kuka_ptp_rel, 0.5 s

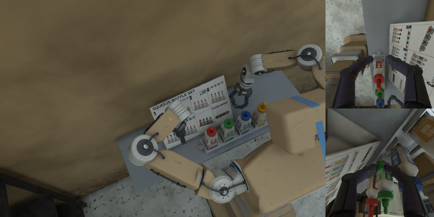R joints 95 6 -116 74 -52 26 -46, 402 -48 943, -16 30 -94, -87 -50 -1, 10, tips 0 -13 145, 0 14 146. L joints 124 45 -119 123 -74 17 -16, 332 304 1060, 0 0 -100, 100 0 0, 26, tips 0 22 146, 0 -21 146. Torso joints 578. Base. Camera -113 416 2286, 45 -7 -89, -40 -91 -13

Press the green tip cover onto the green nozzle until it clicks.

R: PTP_REL {A1 7.35, A2 -4.11, A3 10.61, A4 10.31, A5 -6.13, A6 -1.45, A7 14.39}
R: GRIP(0.0)
L: GRIP(26.1)
